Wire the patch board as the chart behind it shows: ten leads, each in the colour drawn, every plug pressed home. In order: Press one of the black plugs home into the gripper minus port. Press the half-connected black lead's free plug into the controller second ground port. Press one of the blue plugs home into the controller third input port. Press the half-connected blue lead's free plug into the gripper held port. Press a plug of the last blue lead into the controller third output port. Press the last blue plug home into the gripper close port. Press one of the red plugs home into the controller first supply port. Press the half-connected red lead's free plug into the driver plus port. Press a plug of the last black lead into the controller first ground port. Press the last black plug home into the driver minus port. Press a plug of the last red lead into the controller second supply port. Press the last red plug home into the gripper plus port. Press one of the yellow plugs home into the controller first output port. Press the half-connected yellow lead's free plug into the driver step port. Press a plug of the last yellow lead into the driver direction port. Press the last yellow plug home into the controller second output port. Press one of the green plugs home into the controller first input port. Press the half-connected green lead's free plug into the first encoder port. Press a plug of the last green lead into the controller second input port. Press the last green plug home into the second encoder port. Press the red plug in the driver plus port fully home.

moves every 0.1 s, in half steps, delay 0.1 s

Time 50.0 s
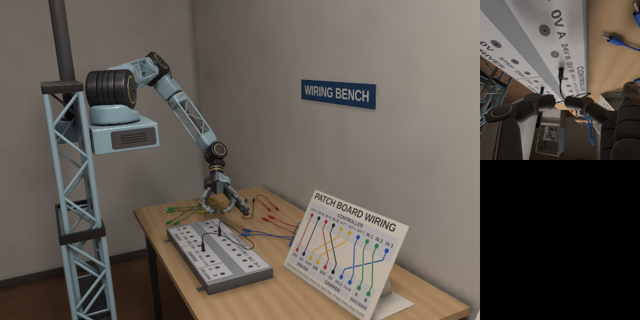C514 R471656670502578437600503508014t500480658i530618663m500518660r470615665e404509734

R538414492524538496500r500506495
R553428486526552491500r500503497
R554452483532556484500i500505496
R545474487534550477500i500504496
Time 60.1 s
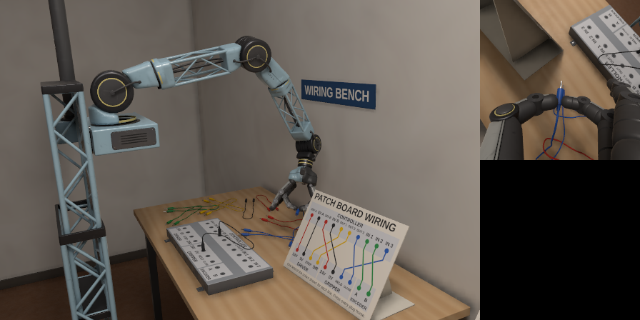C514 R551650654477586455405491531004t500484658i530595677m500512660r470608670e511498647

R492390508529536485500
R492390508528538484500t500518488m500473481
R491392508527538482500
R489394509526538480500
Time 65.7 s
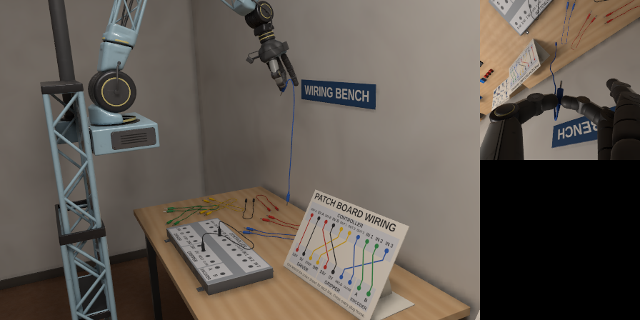C514 R541532667530595490529500596004t500484659i530594677m500512660r470594676e432407630

hold
hold
hold
hold
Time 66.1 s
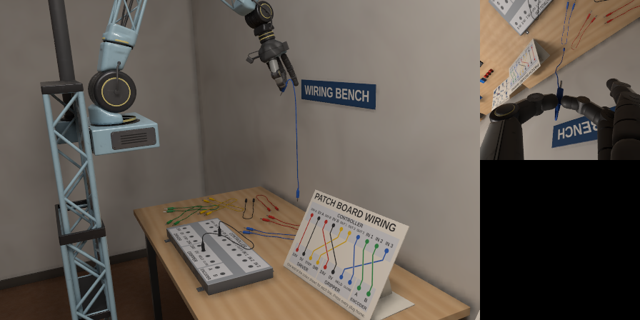C514 R541532667530595490529500596004t500484659i530594677m500512660r470594676e432407630

R488502481498506496500
R475506458496512491500
R459512431491518484500t500510494i500501500m500485491
R451516408488524481500t500512493m500482489r500501500
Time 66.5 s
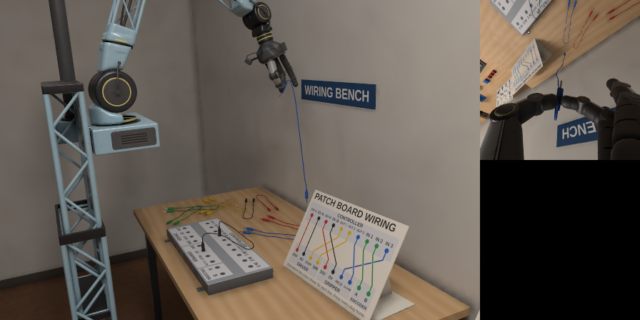C514 R539533663533594488533501594004t500484659i530594677m500512660r470594676e428406629

R449520392483528481500t500513492m500480487
R453524381481528482500t500515490m500478484
R461526375478528485500t500517489m500476483
R468528372477528488500t500519487m500474481
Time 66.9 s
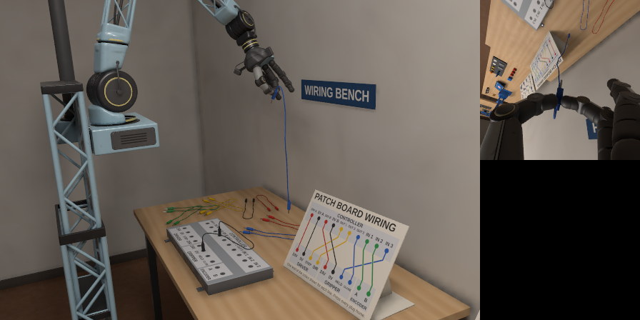C514 R528537641541587472550504586004t500484659i530595677m500511660r470595676e419403626

R476530369476526491500
R483530366477524492500
R487530360482522493500m500475483
R489530354486522493500
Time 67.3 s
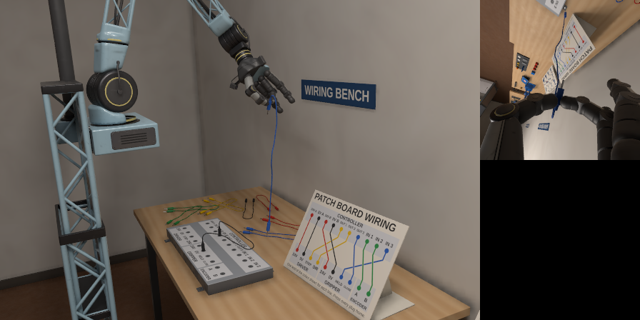C514 R523543614540578452566512574003t500484660i530595677m500510658r470595676e421404626

R496532349489520496500
R506532347495518498500
R511532345497514499500
R515528343499512498500
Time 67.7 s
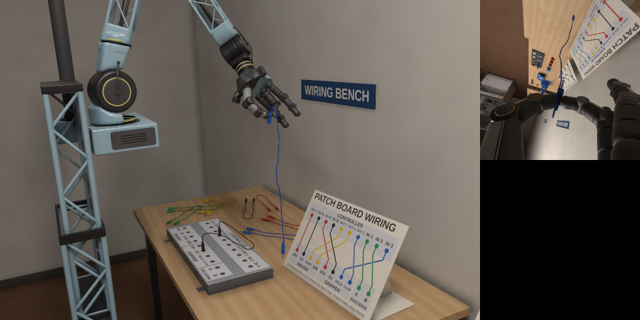C514 R521550583534574442576515563003t500484660i530595677m500510658r470595676e429406625

R516528345500510496500
R517528349499508494500
R519532352499508494500t500520485m500476484
R519538357499510494500
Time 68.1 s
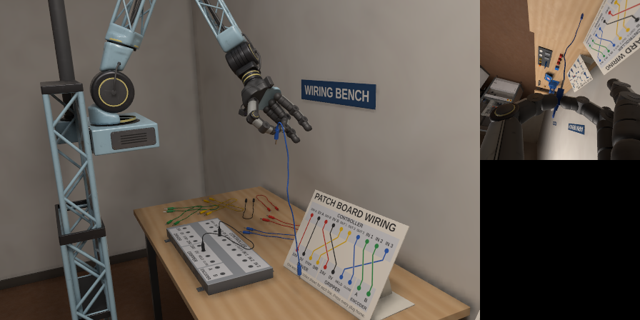C514 R524556551532573440581513558003t500484660i530595677m500510658r470595676e444411622

R518548366498512494500
R515558378498514494500
R510576398498518494500
R507594416498522494500
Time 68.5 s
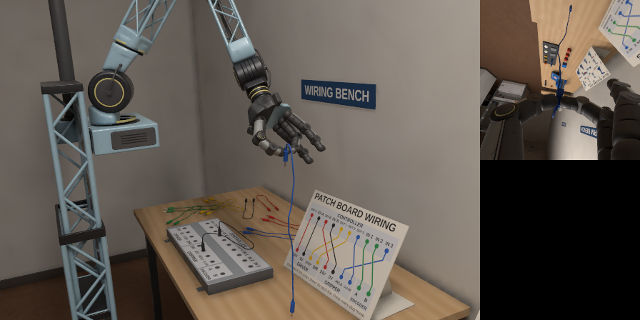C514 R528568520528572436587510548003t500484660i530595677m500510658r470595676e468424610

R496606467496524495500
R482608534497526497500
R468594592497522497500
R459576622497518497500m500477485
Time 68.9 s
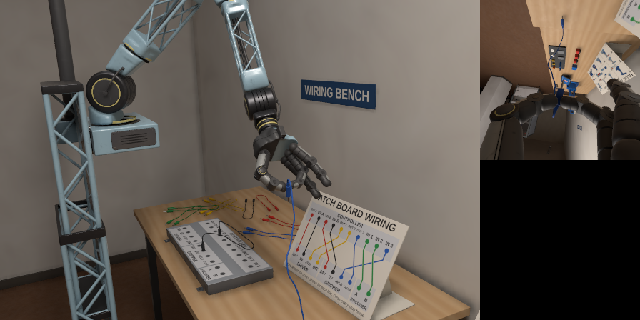C514 R526587515519570431594508534003t500484660i530595677m500510658r470595676e482436607

R454566629498516496500e531538576
R455564627499514498500
R458568625500512500500
R459574622500512500500
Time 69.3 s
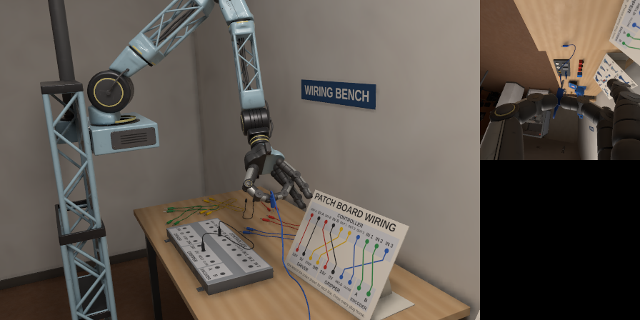C514 R518602541512569428597506522003t500484660i530595677m500510658r470595676e490445622

R460578620500512500500
R461580617501510502500
R463584616501508502500
R463588612501508502500
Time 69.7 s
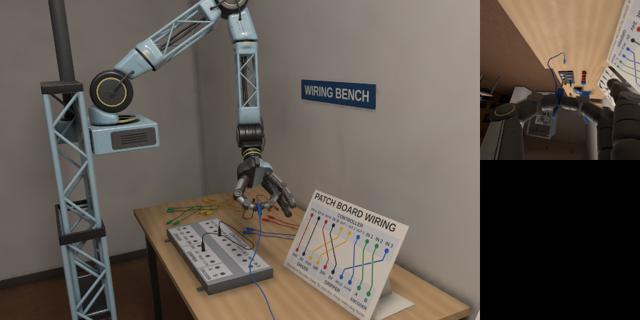C514 R510618567507568427599506515003t500484660i530595677m500510658r470595676e496458638

R467600599501506502500t500520484m500477486e529592562
R473612584500504500500e532608554
R480620563502504499500e530616548
R484616544e526614539
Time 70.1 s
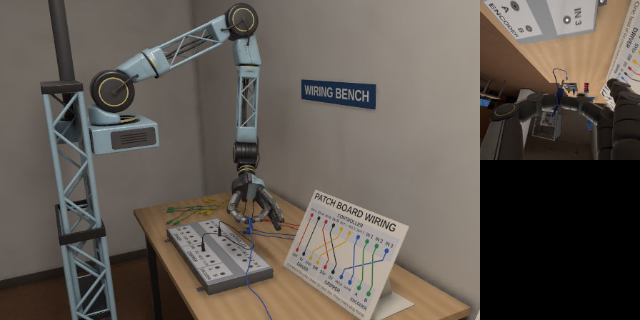C514 R503639589503568427599506510003t500484660i530595677m500510659r470595676e502478652

R490602528503500501500
R495584513
R498562505
R499538503
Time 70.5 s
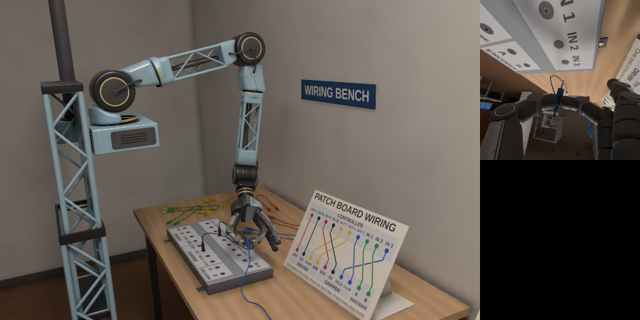C514 R501661595502568427599507509003t500484660i530595677m500510659r470595676e506500659

R498518501
R500506500t500518486i500498500m500482491r500498501
Rt500514488i500496501m500488495r500494502
Rt500512490m500491497r500496502
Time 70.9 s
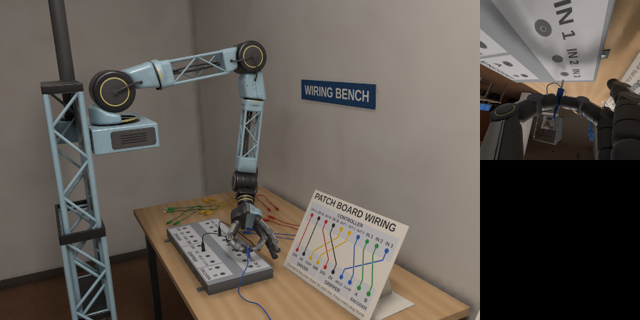C514 R501666596502569427599506509003t500484660i530594677m500511659r470595676e507505660

R500500500i500499500r500499501
Rt500509494i500501500m500487493r500502499
Ri500502499m500485491r500502499
hold
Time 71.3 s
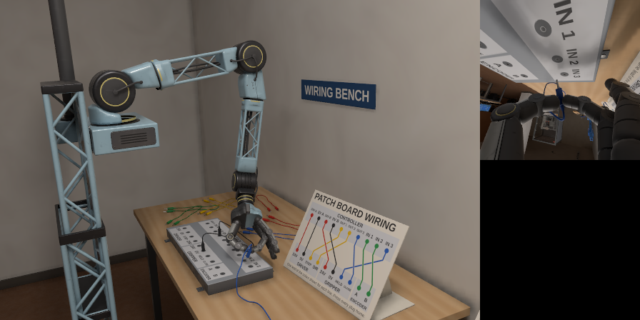C514 R501666596502569427599506509003t500488655i530592677m500514663r470592677e507505660

hold
R500500500499500498500t500506497i500502500m500484490r500502500
R500500500498500494500
R500500500498500490500
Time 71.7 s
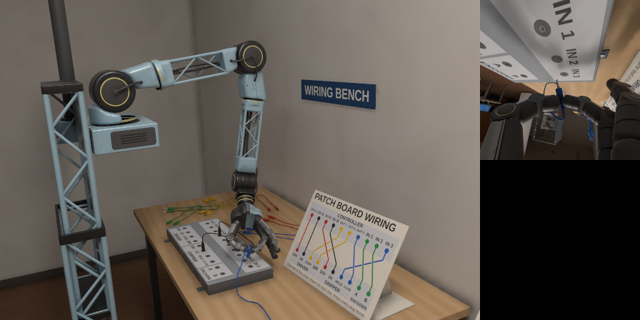C514 R501666596503568427599505509003t500487656i530594676m500514663r470594677e507505661

R499500498497500488500
R499502498497500488500m500484489e492512521
R499502498496500491500t500508496m500481486r500500499
R499502498496500491500t500507497m500482487
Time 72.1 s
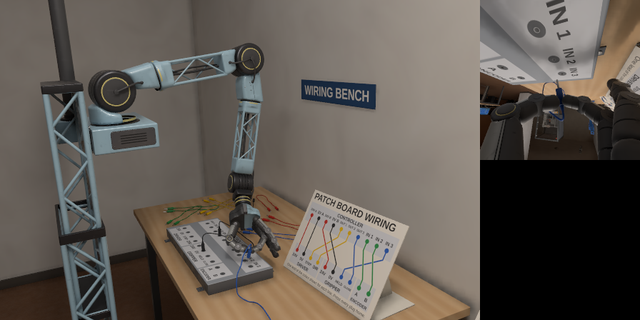C514 R501667595509566425600497509003t500487656i530595677m500514663r470595677e505508666

R500504500496500491500t500506498m500483488
R500506500498498490500m500482487
R501506497498498490500t500507497
R499508498496500491500t500507497m500484488
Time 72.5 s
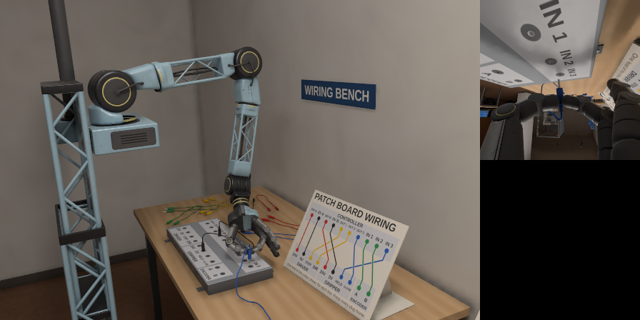C514 R501668595514564424599490509004t500486658i530595677m500513662r470595676e503512671

R500510500t500507496
R500512500499500498500t500509494m500483488
R500512500t500509494m500486490
R500512500m500487492
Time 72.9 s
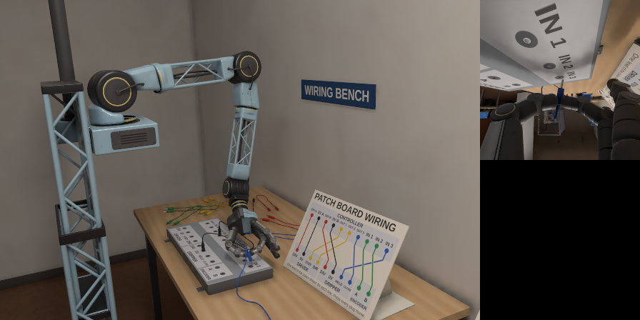C514 R501670595515562423599488509004t500484659i530595677m500511659r470595676e502515673

R500512500
R500508500
R501498502t500512492m500486493
hold
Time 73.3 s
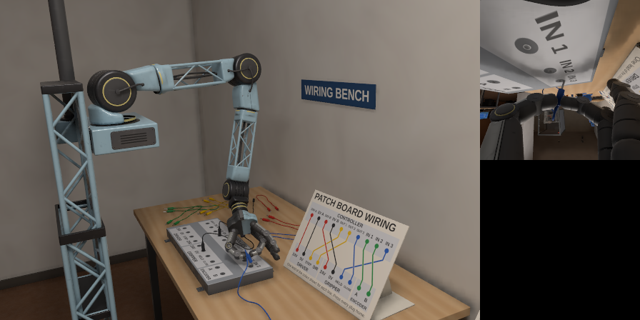C514 R501671595515562423599488509003t500484660i530595677m500511658r470595676e502517673

hold
R499500498
hold
hold
R500498500501500502500t500510493m500490496r500499501
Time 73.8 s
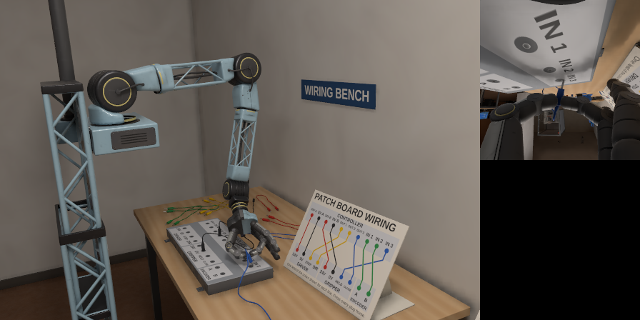C514 R501671595515562423599488509003t500484660i530595677m500511658r470595676e502516673

R503498501500500504500t500509493m500491496
R505498502500500509500t500509494
R505496502500500511500m500491496
R505496502500500509500t500508494
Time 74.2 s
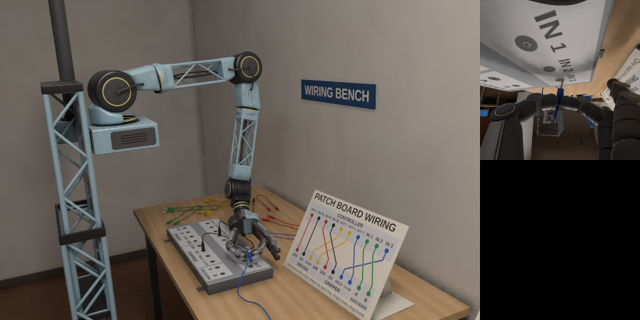C514 R502670596512563423599492509004t500484659i530595677m500511659r470594677e503515671

R503498501500500509500m500492496
R503498501498500512500
R504496500498502512500
R504496500500502509500
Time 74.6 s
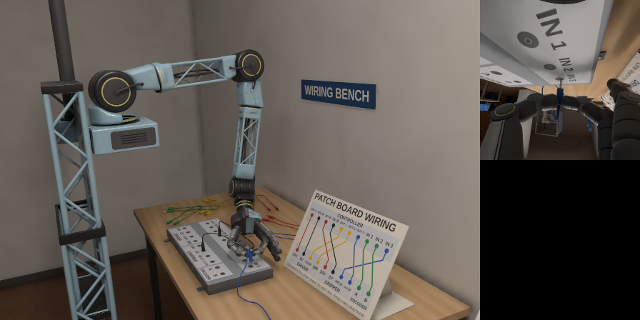C514 R502670596507563423600500510004t500485658i530595677m500512660r470594677e505513667

R504498500500500509500t500507496
R503498503500500509500m500490495
R505498502500500511500
R504498500498500512500
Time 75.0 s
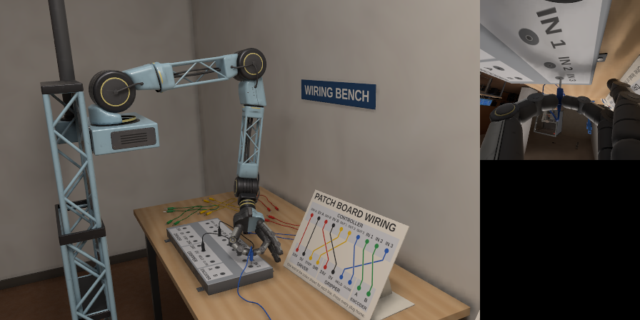C514 R503669596502564423599508509004t500485658i530595677m500513661r470594677e507511662

R502498499498500510500
R502500499500500509500m500490494r500501500
R504500498500500509500t500506497
R503500497500500509500
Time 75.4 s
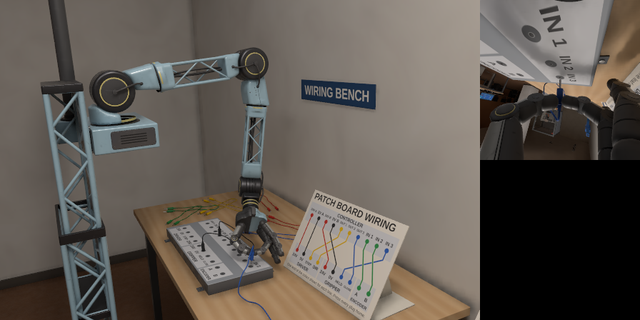C514 R504669596498563422599514509004t500485658i530595677m500513661r470595677e509511659

R501500497500500509500
R499500498500500509500
R498500496
R495500493
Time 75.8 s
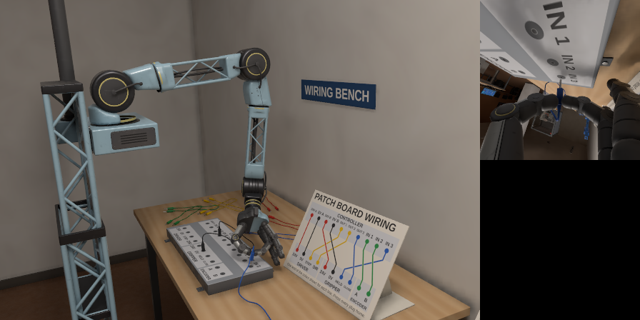C514 R504669595494562422597521509004t500485658i530595677m500513661r470595677e510511655

R493502494
R493504494
R494504496
R497504497
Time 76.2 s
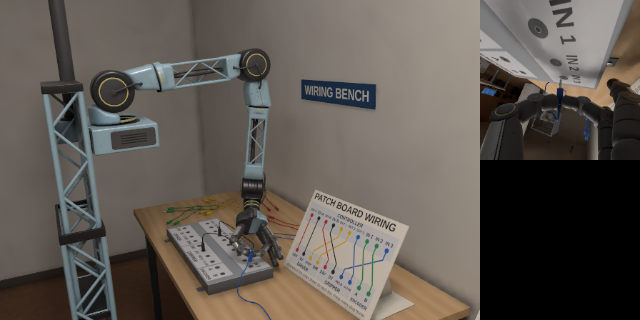C514 R502670594494562422597521509004t500485658i530595677m500513661r470595677e510512655

R497506499
R498508501
R500506504
R500506509m500489493
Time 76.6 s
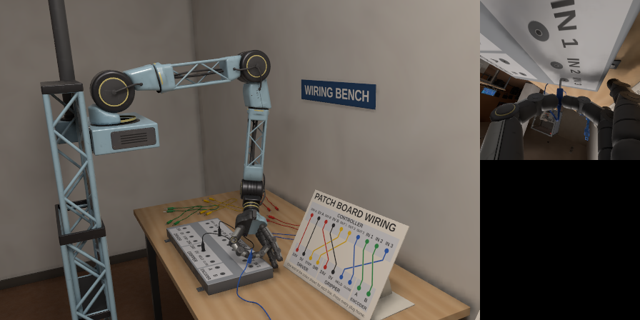C514 R502671594494562422597521509004t500485658i530595677m500513660r470595677e510513655

R499506507t500508495m500487492r500500499
R500500500t500509495m500485491
Rt500510494m500484490
hold
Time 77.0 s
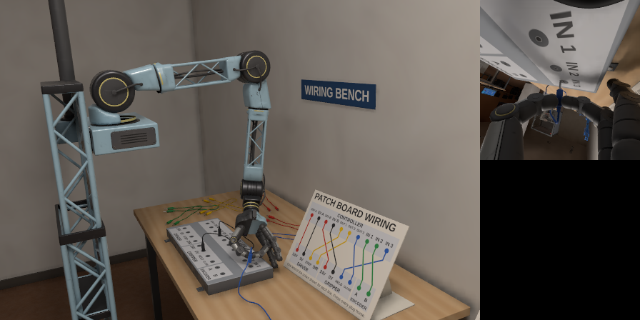C514 R502671595494562422597521509004t500485659i530595677m500512660r470594676e510513656

hold
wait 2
Rm500485491r500499501
R497498499501500497500t500507496i500498500m500490495r500496502
R497496497502500495500t500506496i500499500m500491495r500498501
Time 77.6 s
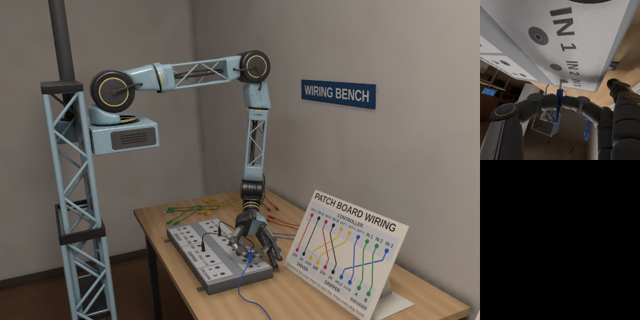C514 R502671595494562422597521509004t500484659i530595677m500512660r470595676e510513656

R495494498503500492500i500499500
R496494500502500490500i500501500r500501500
R496494500504500489500
R497494499504500489500
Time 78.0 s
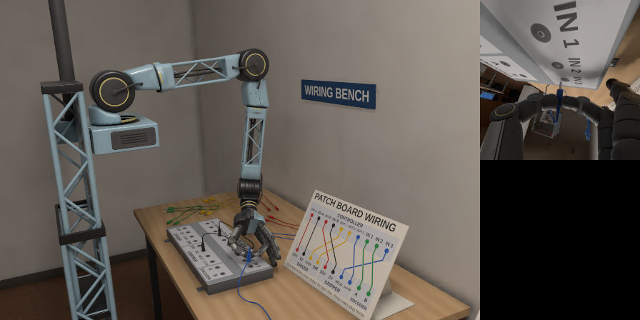C514 R501670594498564423598515510004t500484659i530593677m500512660r470593677e509512659

R497496497504500489500
R497498499502500490500
R498498501503500492500
R501498502502500495500
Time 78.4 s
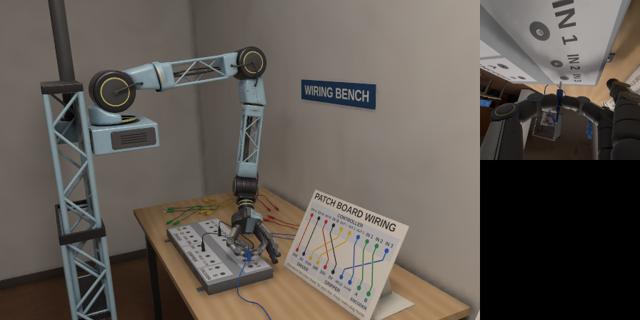C514 R501669594502566425599507510004t500484659i530594677m500512660r470594677e507510663

R503502503m500492496r500501499
R507506506
R507508506
R503508503i500500499
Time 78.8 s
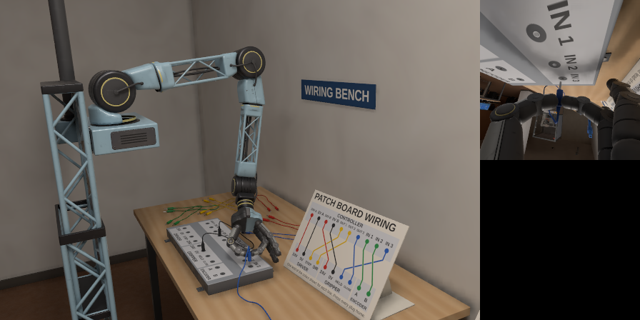C514 R502670595504567425599505510004t500484659i530594677m500512660r470594676e506511664

R500510500
R499512498501500497500
R500498500500500500500t500507496i500501500m500490495
Rt500507495m500489494
